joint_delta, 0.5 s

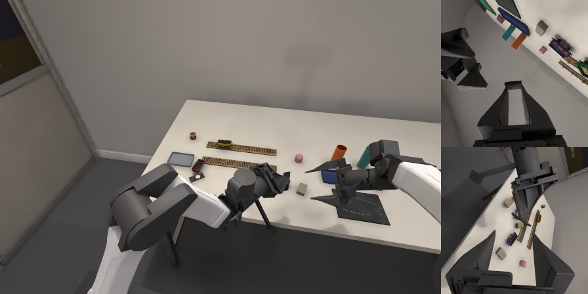R joints 3 32 78 45 43 62, 510 -124 197, 24 75 -62, 65 35 68, 75. L joints 35 32 117 -56 95 47, 528 -47 168, 86 -50 -4, 32 61 -73, 26. Camera 35 23 714, 72 20 -66, 27 -96 0

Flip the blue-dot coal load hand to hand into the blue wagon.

R510487538449501722500 L500500500500500500496
